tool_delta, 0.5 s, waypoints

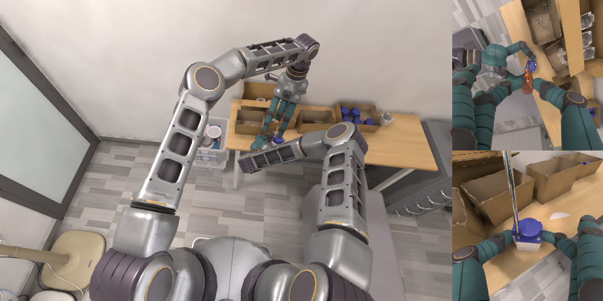R 294 1133 726, 56 50 66, 77 -3 -64, 57, tips 0 -45 223, 37 134 229, 0 40 224, -37 125 232. L 270 873 731, -3 100 -1, 45 3 89, 19, tips 0 26 231, 37 -124 233, 0 -21 233, -37 -124 232. Camera 1168, 0 86 51, 100 0 0

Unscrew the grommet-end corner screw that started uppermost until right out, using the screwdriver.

R500500500500500500485t500515495i500508494m500477492r500500500 L499499504501499448485t500483494m500527489r500500500
